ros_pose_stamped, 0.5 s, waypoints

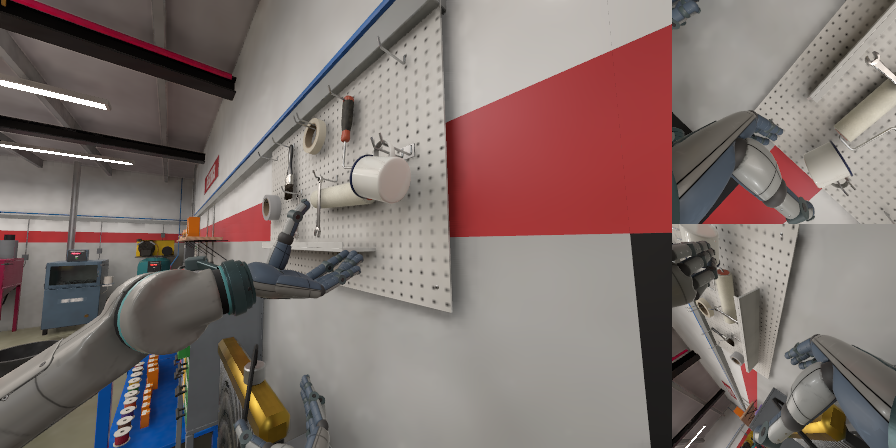R 546 37 613, 70 62 37, 60 -78 17, 93, tips 16 -10 122, 22 103 119, 4 105 123, -13 105 120, -28 102 98. L 511 -37 879, 21 -61 76, -45 63 63, 93, tips 15 10 122, 21 -103 119, 4 -105 123, -13 -106 119, -29 -101 99. Head -6 -5. Camera 137 -10 865, 99 -11 8, -11 -99 0
right_pose: {position: {x: 0.5460, y: 0.0366, z: 0.6126}, orientation: {x: -0.506, y: -0.247, z: -0.797, w: 0.220}}
right_gripper: {position: 0.0931}
right_thumb: {thumb_x: 0.0155, thumb_y: -0.0102, thumb_z: 0.1218}
right_index: {index_x: 0.0215, index_y: 0.1034, index_z: 0.1190}
right_middle: {middle_x: 0.0037, middle_y: 0.1051, middle_z: 0.1232}
right_ring: {ring_x: -0.0125, ring_y: 0.1054, ring_z: 0.1195}
right_little: {little_x: -0.0282, little_y: 0.1015, little_z: 0.0984}
left_pose: {position: {x: 0.5106, y: -0.0371, z: 0.8789}, orientation: {x: 0.344, y: 0.017, z: 0.254, w: 0.904}}
left_gripper: {position: 0.0931}
left_thumb: {thumb_x: 0.0151, thumb_y: 0.0100, thumb_z: 0.1220}
left_index: {index_x: 0.0211, index_y: -0.1035, index_z: 0.1190}
left_middle: {middle_x: 0.0043, middle_y: -0.1054, middle_z: 0.1233}
left_ring: {ring_x: -0.0126, ring_y: -0.1056, ring_z: 0.1195}
left_little: {little_x: -0.0286, little_y: -0.1011, little_z: 0.0987}
head: {pan: -0.111, tilt: -0.080}

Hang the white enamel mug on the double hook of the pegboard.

finished: true
